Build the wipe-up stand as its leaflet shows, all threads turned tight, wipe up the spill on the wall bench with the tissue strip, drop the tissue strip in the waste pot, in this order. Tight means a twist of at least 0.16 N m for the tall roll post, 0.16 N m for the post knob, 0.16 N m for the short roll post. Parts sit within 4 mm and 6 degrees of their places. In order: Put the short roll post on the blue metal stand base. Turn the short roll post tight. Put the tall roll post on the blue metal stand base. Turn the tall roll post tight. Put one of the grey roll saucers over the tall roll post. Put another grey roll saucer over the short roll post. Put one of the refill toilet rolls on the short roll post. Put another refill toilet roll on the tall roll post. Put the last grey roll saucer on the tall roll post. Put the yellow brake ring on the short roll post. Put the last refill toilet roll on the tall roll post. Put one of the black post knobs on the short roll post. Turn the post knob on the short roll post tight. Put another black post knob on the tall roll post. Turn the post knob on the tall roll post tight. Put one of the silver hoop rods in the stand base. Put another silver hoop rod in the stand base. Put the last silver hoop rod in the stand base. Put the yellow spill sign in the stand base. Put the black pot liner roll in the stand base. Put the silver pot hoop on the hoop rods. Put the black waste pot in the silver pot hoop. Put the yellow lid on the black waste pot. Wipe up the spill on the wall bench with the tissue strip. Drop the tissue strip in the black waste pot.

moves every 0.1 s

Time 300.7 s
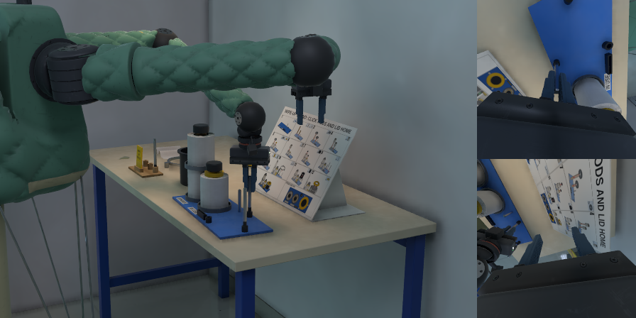C514 R556606787500600500594500535058e538545662 L511652764500600500401500517009e437555858

hold
hold
L499505500
L499501500
L499498500
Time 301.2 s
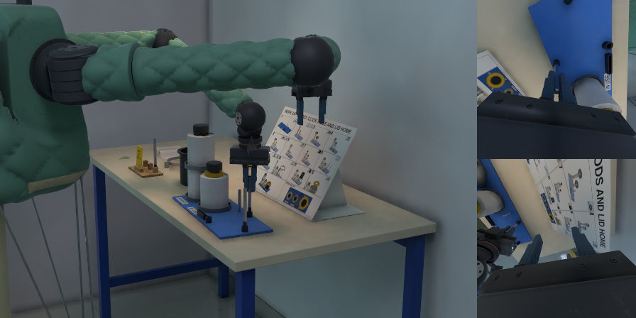C514 R556607787500600500594500535058e538545662 L511652764500600500401500517009e437555859

L499496500
L499495500
hold
hold
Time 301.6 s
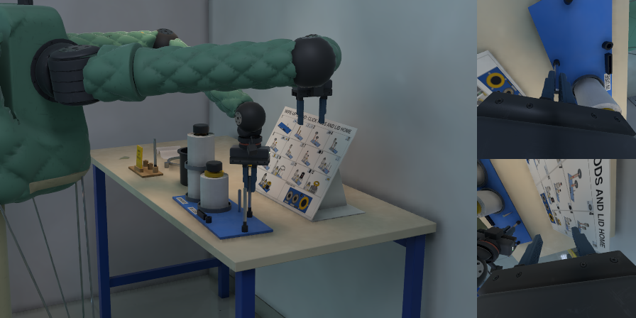C514 R556607787500600500594500535058e538545662 L511652764500600500401500517009e437555859

hold
L499495500500500500517
hold
hold
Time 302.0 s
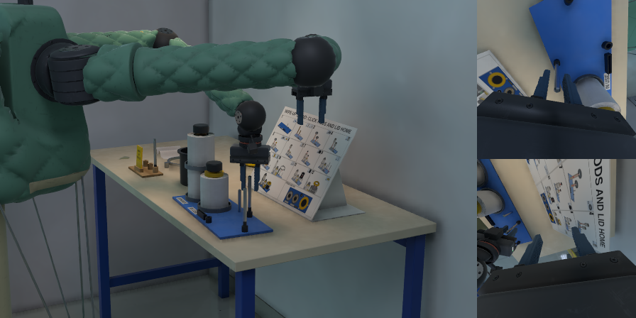C514 R556606787500600500594500535058e538544662 L511651764500600500401500517026e437555859

hold
L498500500
hold
hold
hold
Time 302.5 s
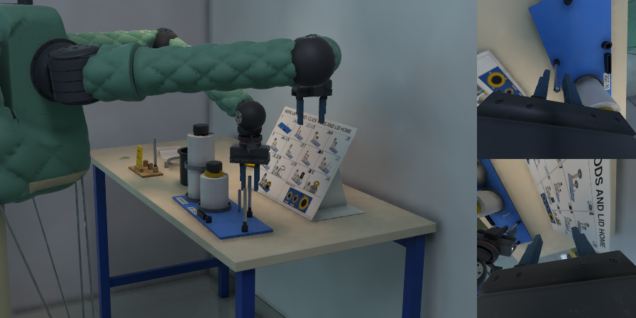C514 R556607787500600500594500535058e538545662 L511651764500600500401500517026e437555859

L499487500
L499474500
L498461504e497481503
L496457511500500500503
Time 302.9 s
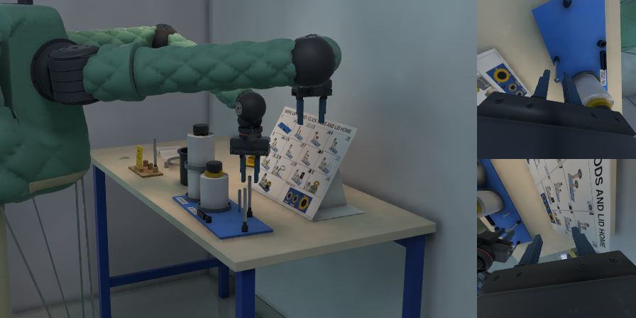C514 R556607787500600500594500535058e538544662 L511643765500600500401500517026e436550860

L493463528
L490477544
L488487555e470496533
L487493557e469498532
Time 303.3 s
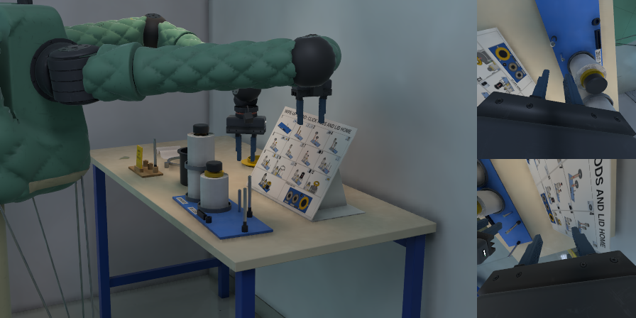C514 R556607787500600500594500535058e538544662 L507632780500600500401500517029e426543871

L487496558e468501531
L487497555500500500503e469504528
L487498555e468504527
L486498555e468504525
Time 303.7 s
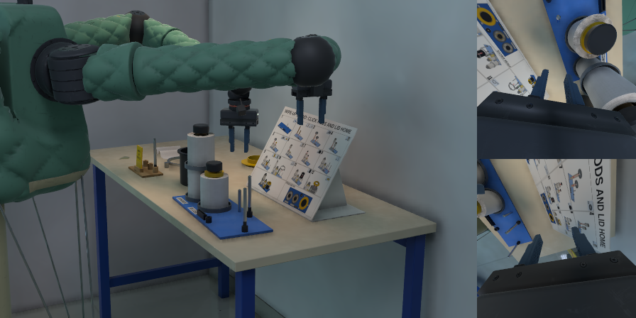C514 R556607787500600500594500535058e538544662 L502631804500600500401500517032e411542885

L483498555e467504524
L481499555501500500503e466505523
L477498555e463504523
L475498551e463504521
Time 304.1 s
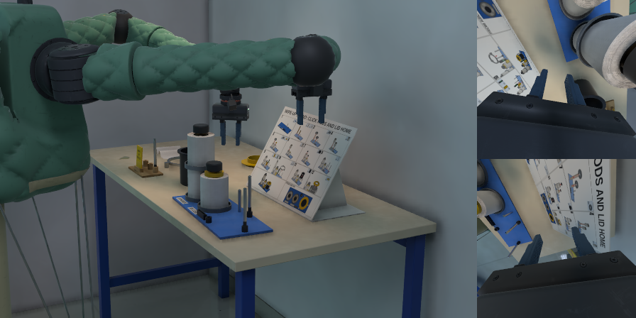C514 R556607787500600500594500535058e538544662 L495631827500600500402500517035e394542895

L472498551e461503520
L469499548e460505519
L466498546e458505518
L464497544e457502516
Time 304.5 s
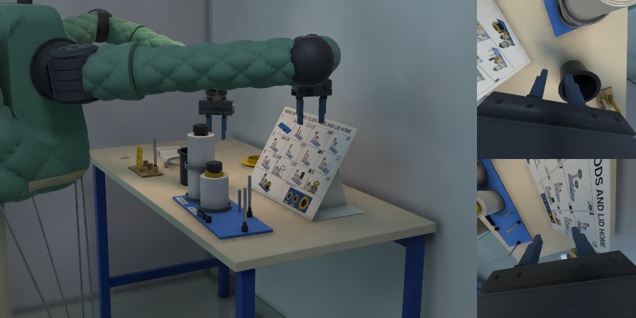C514 R556606787500600500594500535058e538544661 L483631847500600500401500517035e375541904

L460498542e454503515
L458498541e454505513
L456499538e454506511
L455499536e453505509
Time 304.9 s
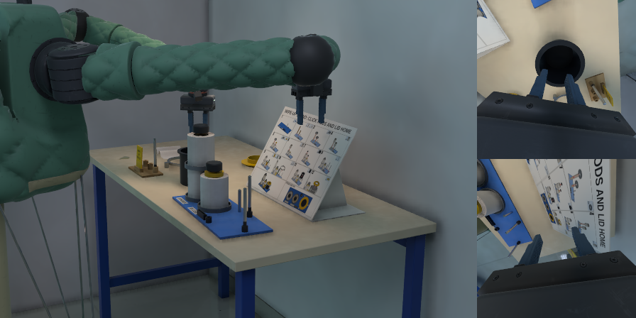C514 R556606787500600500594500535058e538544661 L466631864500600500401500517035e353542910

L452499535e451505507
L453498534e450505505
L453498533e450506503
L453499532e450505501
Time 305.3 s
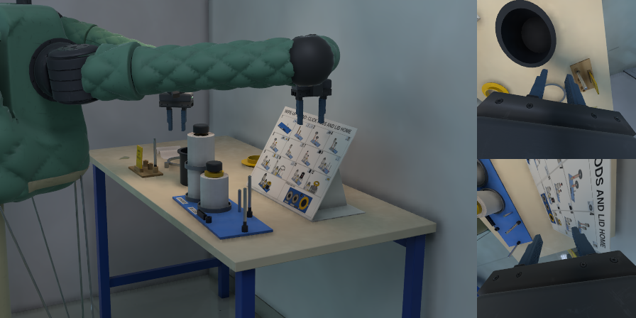C514 R556607787500600500594500535058e538545661 L447630878500600500402500517035e329543912

L456502530e456506499
L462505526e464508498
L472509519
L480512514
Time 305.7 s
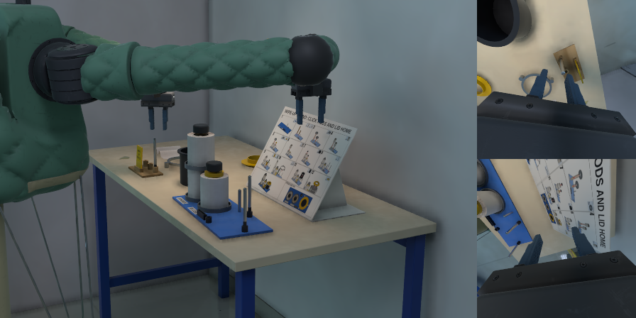C514 R556606787500600500594500535058e538545661 L431633889500600500401500517035e310545911

L489511507
L493507504
hold
hold
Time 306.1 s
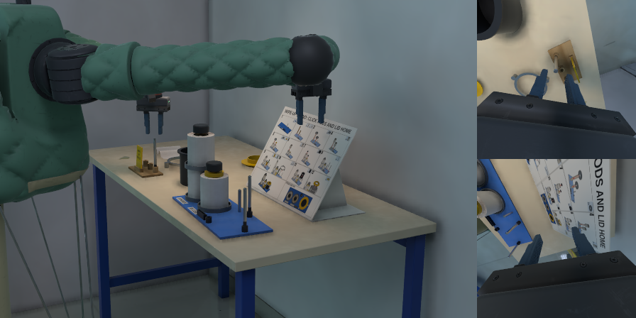C514 R556607788500600500594500535058e538545662 L428637892500600500401500517035e307547911

hold
hold
hold
L501499498
hold
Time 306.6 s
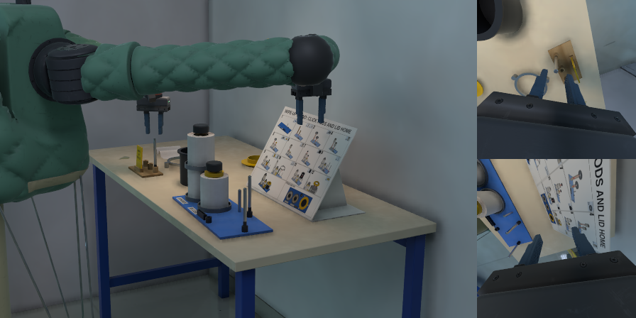C514 R556606787500600500594500535058e538545662 L428637892500600501401500517035e307547911

hold
hold
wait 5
L500512498
L499525498
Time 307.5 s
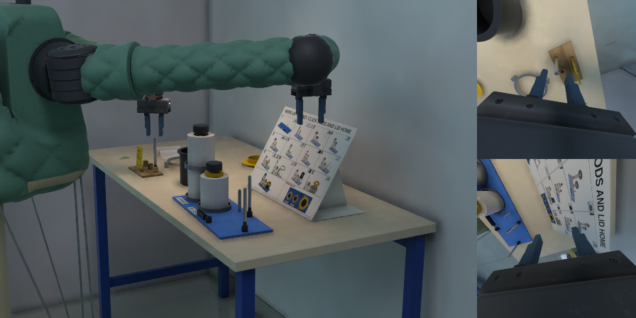C514 R556606787500600500594500535058e538545662 L428640891500600500401500517035e308548911

L499532499499500500500e514509503
Re501501506 L500529499
L500521499500500500500e514507502
L498514499
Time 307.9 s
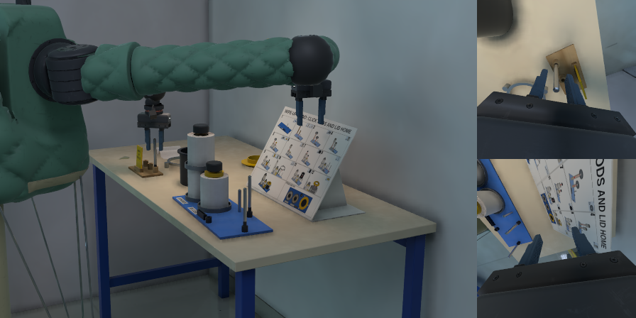C514 R556607788500600500594500535058e538545662 L428652891499600500401500517035e311553912

L500502499
hold
hold
L499498500500500500465
hold
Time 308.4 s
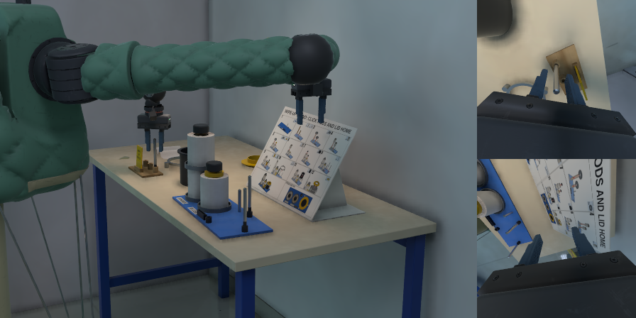C514 R556606787500600500594500535058e538544662 L428652891500600500401500517035e311552912

hold
hold
hold
hold
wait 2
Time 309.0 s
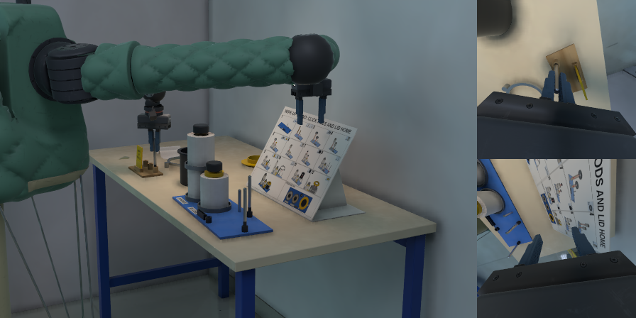C514 R556606787500600500594500535058e538544662 L428652891500600500401500517009e311552912

L500487499
L500475496
L500468484
L498471469
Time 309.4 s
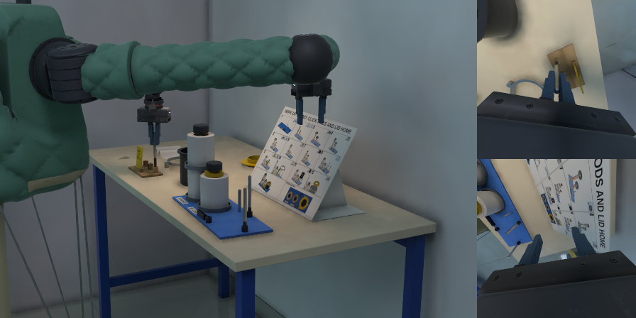C514 R556606788500600500594500535058e538544662 L428645889500600500401500517009e309550912

L498480454e516493501
L499489446e523495502
L499496442e526499503
L499499441e530501503
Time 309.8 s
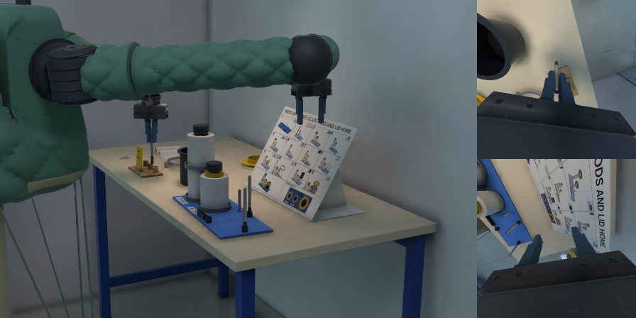C514 R556606787500600500594500535058e538544662 L428639869500600500401500517009e315548912

L498501442e535501502
L499501441e539501502
L502501442e544503501
L505502441e551506499
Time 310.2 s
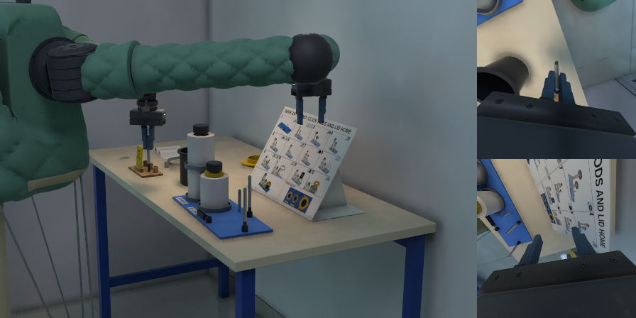C514 R556606787500600500594500535058e538544662 L428641845500600500401500517009e329548913

L509501443e556505497
L513501443e562505494
L517501444e567505490
L519502446e566508487
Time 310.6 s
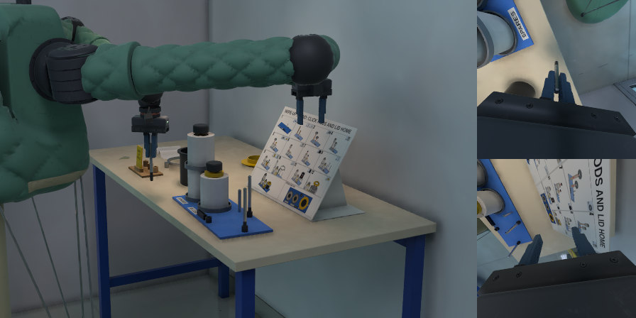C514 R556607787500600500594500535058e538544662 L433642821499600500401499517009e354549911

L521501447e567507483
Re502505508 L523501449
L526500450
L527503450
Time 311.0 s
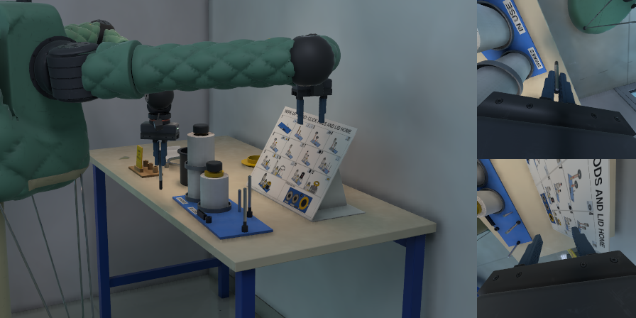C514 R556607787500600500594500535058e538545662 L443643800499600500401499517009e381552902

L530501451
L531501452e557510467
L532501454e555508466
L533501454e551507464
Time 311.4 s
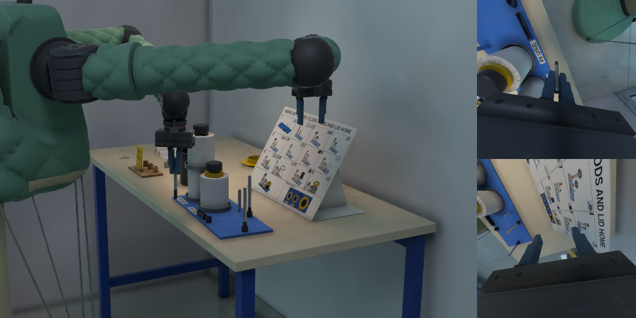C514 R556607787500600500594500535058e538545662 L457644780499600500401499517009e406555889

L534501455500500499500
L535500456
L532500460
L528501465
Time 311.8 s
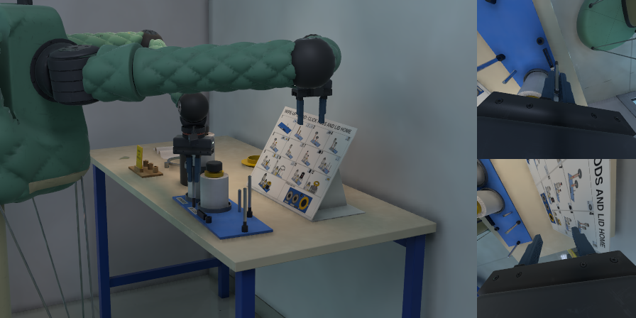C514 R556607787500600500594500535058e538545662 L472645762499600500401499517009e424558874

L523500471
L518499478e519505478
L511499486e512502486
Re501500506 L506499492
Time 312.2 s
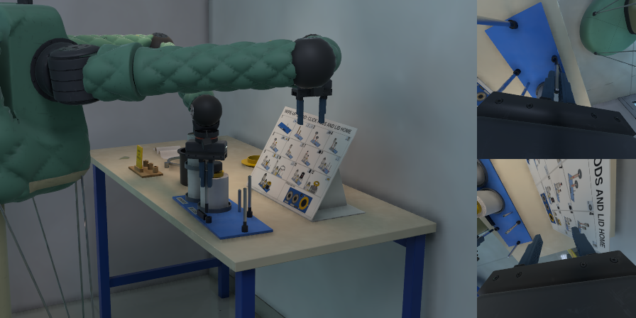C514 R556607787500600500594500535058e538545662 L480645752500600500401500517009e433559864

L502499497
hold
hold
hold
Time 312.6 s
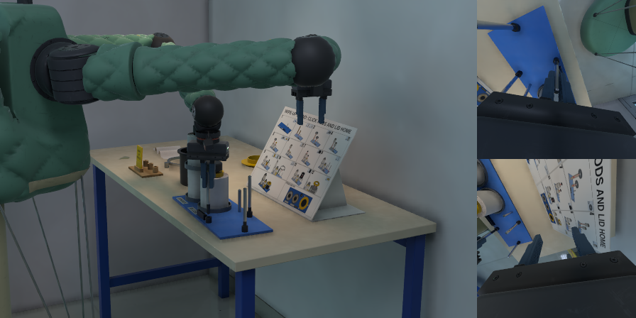C514 R556607787500600500594500535058e538544662 L481645751500600500401500517009e434559863

hold
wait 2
L497499501
hold
hold
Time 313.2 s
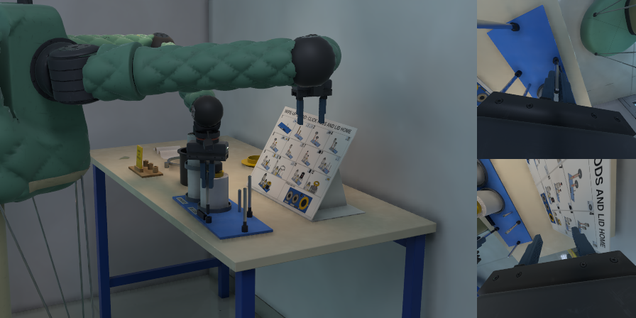C514 R556607787500600500594500535058e538544662 L481646752500600500401500517009e433559864

L499498500
hold
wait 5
L499501500
L500503500
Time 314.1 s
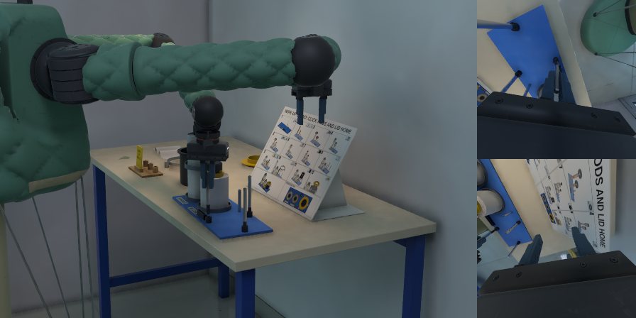C514 R556607787500600500594500535058e538544662 L481646752500600500401500517009e433559864

L500504500
L499504500
L499505500
L499505500
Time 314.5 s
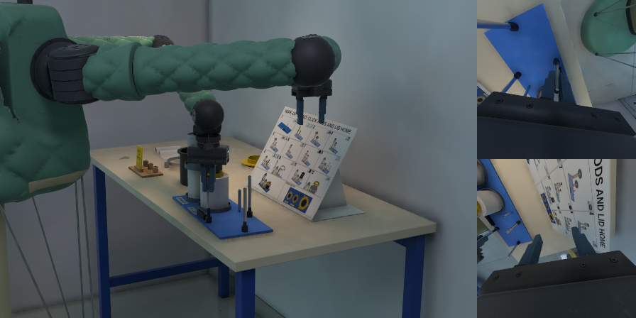C514 R556607787500600500594500535058e538544662 L481649752500600500401500517009e434561863

L499503500
hold
hold
hold
L498502500
